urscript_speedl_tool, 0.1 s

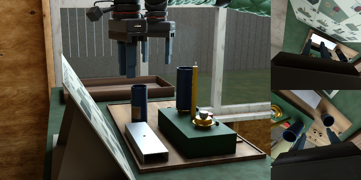R 66 153 1012, 0 100 0, -87 0 49, 70. L -20 137 721, 0 100 0, -44 0 90, 29. Camera 388, 0 24 97, 100 1 0

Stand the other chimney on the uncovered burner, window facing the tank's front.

speedl(in_tool([0.019, 0.140, 0.150, 0.00, 0.01, 1.23]), a=5) # right
rq_move(93) # right
speedl(in_tool([0.000, 0.002, 0.000, 0.00, 0.00, 0.00]), a=5) # left
rq_move(187) # left
